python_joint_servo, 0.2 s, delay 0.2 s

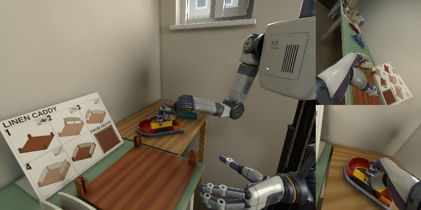R joints 11 3 -16 98 -47 -91 84, 552 -275 80, 30 -20 -93, 27 -92 28, 0, tips 16 41 123, 22 55 126, 3 52 125, -13 49 122, -27 50 109. L joints -19 24 6 115 64 -10 55, 516 272 198, 67 -74 1, -74 -66 8, 96, tips 15 12 123, 21 -106 124, 4 -106 125, -13 -107 122, -28 -104 102. Torso joints 795. Base. Camera 700 582 494, -15 -93 -33, -99 16 -2
right.servo_j([0.197, 0.045, -0.282, 1.719, -0.826, -1.589, 1.458])
right.gripper.move(0.000)
right.move_thumb(0.016, 0.041, 0.123)
right.move_index(0.022, 0.055, 0.126)
right.move_middle(0.003, 0.052, 0.125)
right.move_ring(-0.013, 0.049, 0.122)
right.move_little(-0.027, 0.050, 0.109)
left.servo_j([-0.334, 0.415, 0.105, 1.999, 1.118, -0.182, 0.958])
left.gripper.move(0.096)
left.move_thumb(0.015, 0.012, 0.123)
left.move_index(0.021, -0.106, 0.124)
left.move_middle(0.004, -0.106, 0.125)
left.move_ring(-0.013, -0.107, 0.122)
left.move_little(-0.028, -0.104, 0.102)
torso.move(0.795)
base.move(0.000, 0.000, 0.000)

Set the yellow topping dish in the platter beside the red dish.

right.servo_j([0.203, 0.071, -0.316, 1.686, -0.808, -1.606, 1.518])
right.move_thumb(0.017, 0.073, 0.106)
right.move_index(0.019, 0.031, 0.114)
right.move_middle(0.004, 0.045, 0.121)
right.move_ring(-0.012, 0.045, 0.120)
right.move_little(-0.027, 0.051, 0.109)
left.servo_j([-0.334, 0.415, 0.106, 1.999, 1.118, -0.183, 0.959])
